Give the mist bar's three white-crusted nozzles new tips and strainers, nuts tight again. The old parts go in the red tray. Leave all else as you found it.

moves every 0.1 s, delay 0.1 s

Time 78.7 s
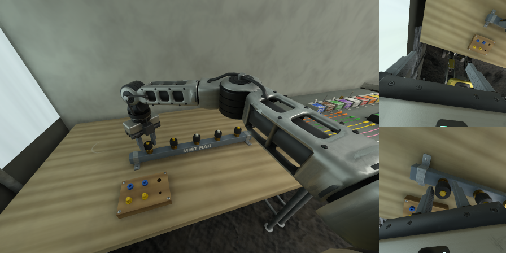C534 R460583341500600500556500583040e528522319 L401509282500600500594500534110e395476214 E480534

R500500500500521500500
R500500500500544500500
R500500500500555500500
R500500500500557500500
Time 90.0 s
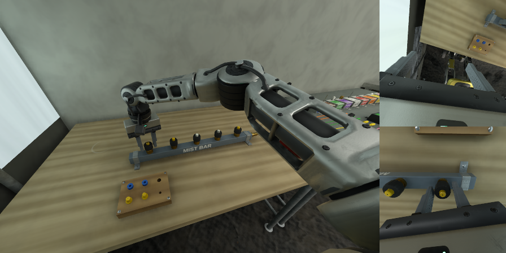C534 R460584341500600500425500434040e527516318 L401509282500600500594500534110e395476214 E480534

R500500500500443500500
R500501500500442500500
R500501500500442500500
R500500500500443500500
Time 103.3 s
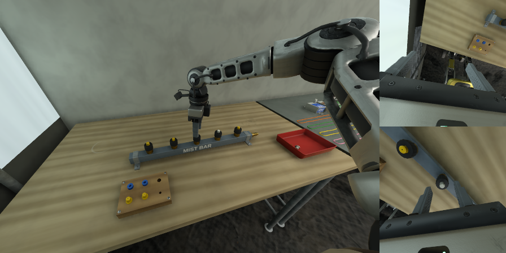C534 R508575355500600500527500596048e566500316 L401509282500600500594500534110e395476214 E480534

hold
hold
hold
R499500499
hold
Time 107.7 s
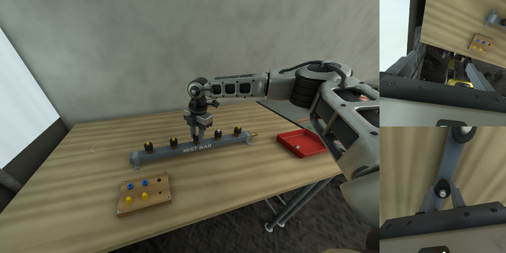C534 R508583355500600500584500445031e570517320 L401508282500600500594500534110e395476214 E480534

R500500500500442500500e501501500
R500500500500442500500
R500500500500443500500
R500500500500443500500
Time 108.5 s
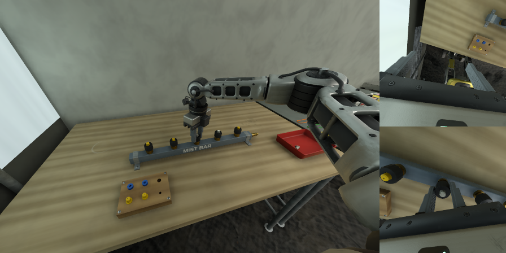C534 R508584355500600500565500576031e571520320 L401509282500600500594500534110e394476214 E480534

hold
R500500500500502500510
R500500500500507500509
R500500500500524500500e500495499
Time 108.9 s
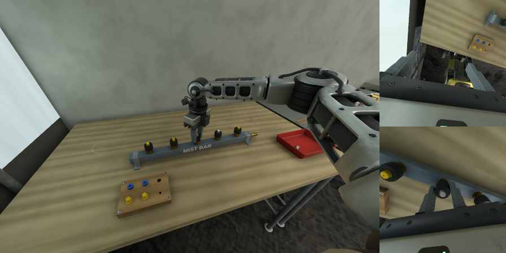C534 R508584355500600500566500575041e571520320 L401509282500600500594500534110e394476214 E480534

R500500500500542500500
R500499500500552500500
R500500500500555500500
R500500500500557500500e500495499
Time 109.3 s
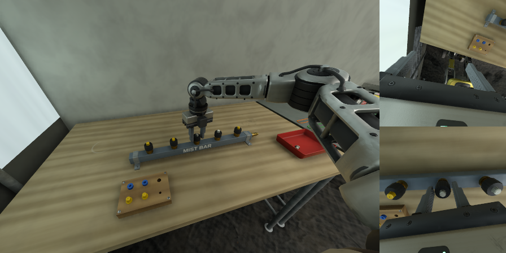C534 R508583355500600500597500524040e571518320 L401509282500600500594500534110e395476214 E480534

R500500500500557500500
R500500500500557500500
R500500500500557500500
R500500500500557500500e499494499
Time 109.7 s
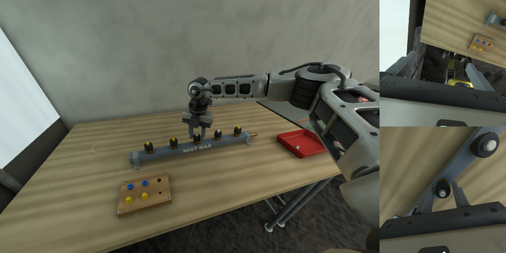C534 R508584355500600500583500445040e570517320 L401509282500600500594500534110e395476214 E480534

R500500500500557500500
R500500500500557500500
R500500500500557500500
R500500500500557500500
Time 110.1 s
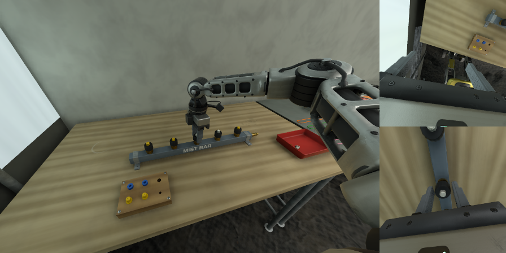C534 R508583355500600500515500401040e570515320 L401509282500600500594500534110e395476214 E480534

R500500500500557500500e498493499
R500500500500557500500
R500500500500557500500
R500500500500557500500
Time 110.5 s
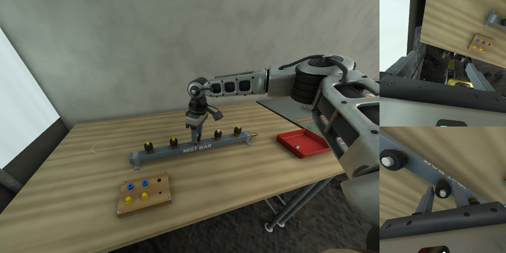C534 R508583355500600500437500422040e569513319 L401509282500600500594500534110e395476214 E480534

R500500500500557500500
R500500500500557500500e497493499
R500500500500557500500
R500499500500557500500
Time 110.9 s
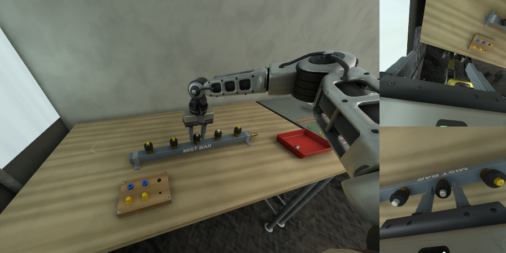C534 R508583355500600500400500494040e568510319 L401509282500600500594500534110e395476214 E480534

R500500499500557500500
R500500500500557499500e496491498
R500500500500557499500
R500500500500557500500
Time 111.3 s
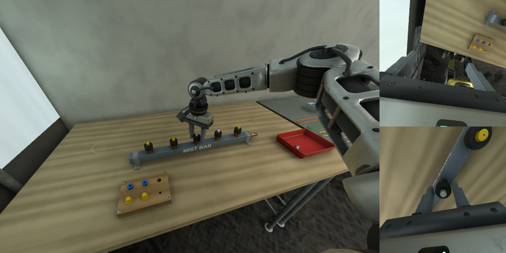C534 R508583355500600500429500570040e567507318 L401509282500600500594500534110e395476214 E480534

R500500500500557500500
R500500500500557500500
R500500500500553500500e495491498
R500500500500534500500
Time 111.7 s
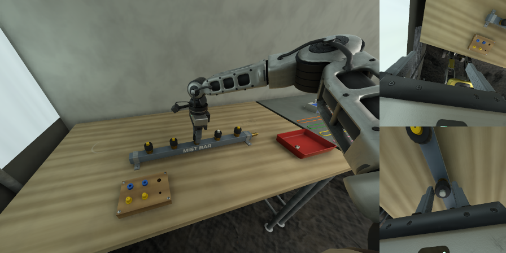C534 R508583355500600500503500600040e565504318 L401509282500600500594500534110e395476214 E480534

R500500500500509500481
R500500500500479500500
R500500500500455500500
R500500500500444500500
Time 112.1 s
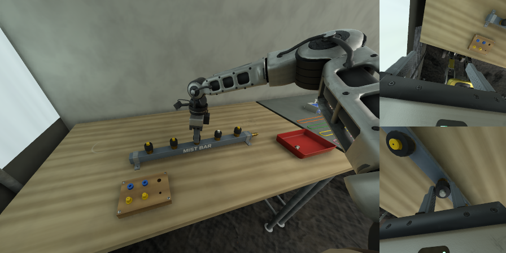C534 R508583355500600500501500600031e566505318 L401509282500600500594500534110e395476214 E480534

R500500500500443500500
R500500500500443500500
R500500500500442500500
R500500500500442500500e501504501
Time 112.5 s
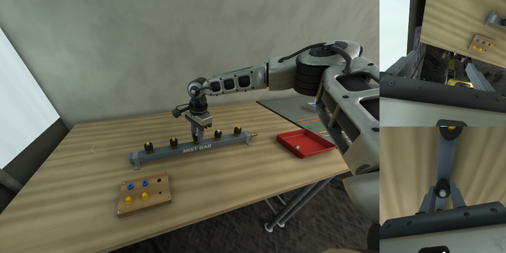C534 R508583355500600500427500568031e568509319 L401509282500600500594500534110e395476214 E480534

R500500500500443500500
R500500500500443500500
R500500500500442500500
R500500500500442500500
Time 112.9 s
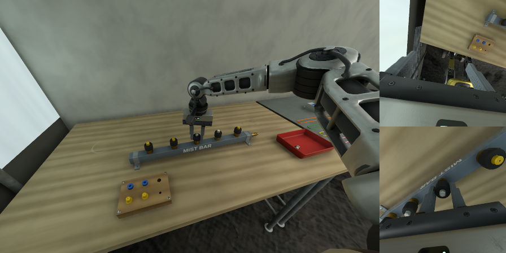C534 R508583355500600500400500491031e569511319 L401509282500600500594500534110e395476214 E480534

R500500500500443500500
R500500500500443500500e502503500
R501500500500443500500
R501500500500442500500
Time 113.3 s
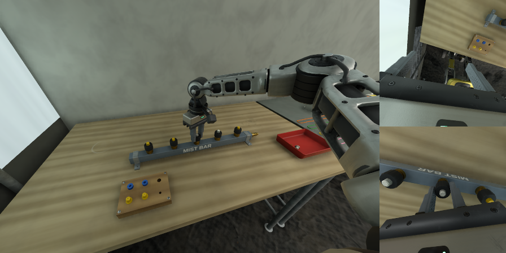C534 R508583355500600500440500420031e569513319 L401509282500600500594500534110e395476214 E480534

R501500500500442500500
R501500500500443500500
R501500500500443500500e501502500
R501500500500443500500
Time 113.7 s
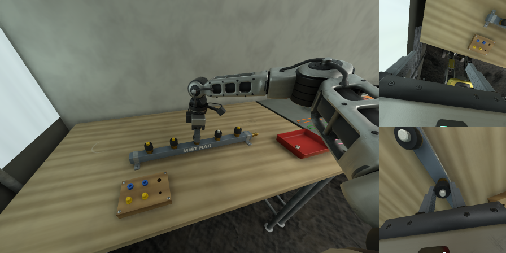C534 R508583355500600500519500402031e570515320 L401509282500600500594500534110e395476214 E480534

R501500500500442500500
R501500500500442500500
R501500500500443500500
R500500500500443500500e501502500
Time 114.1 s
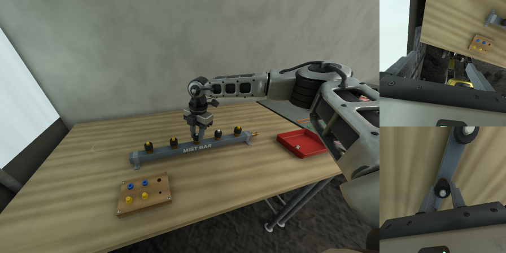C534 R508583355500600500586500449031e571517320 L401508282500600500594500534110e395476214 E480534

R500500500500443500500
R500500500500442500500
R500500500500442500500
R500500500500442500500e500501500
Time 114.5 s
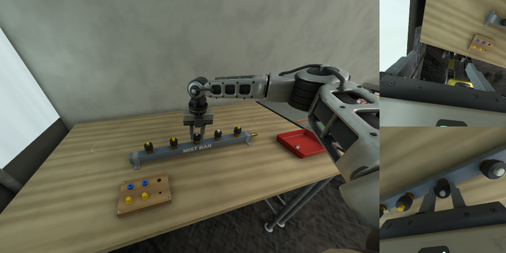C534 R508583355500600500596500529031e571519320 L401509282500600500594500534110e395476214 E480534

R500500500500447500500
R500500500500466500500
hold
hold
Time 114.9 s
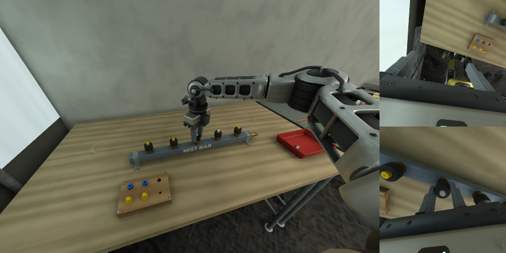C534 R508583355500600500561500579031e571519320 L401509282500600500594500534110e395476214 E480534

hold
R500500500500501501510
R500500500500506500509
R500500500500524500500
